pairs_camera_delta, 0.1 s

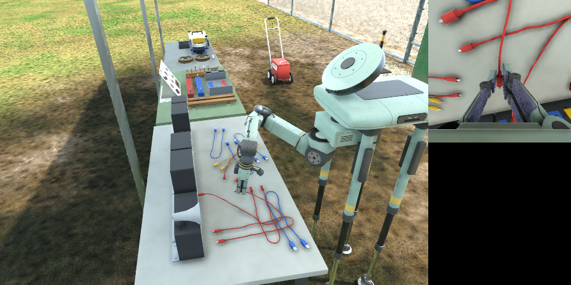R 131 225 1372, -8 83 56, -23 53 -82, 12. Base. Camera 1808, -7 -84 -53

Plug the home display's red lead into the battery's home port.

position x=-20 y=-46 z=+23 rotation rx=+0.0 ry=-2.7 rz=-1.3 grip=-12 | base forward=+0 left=+0 turn_left=+0.0
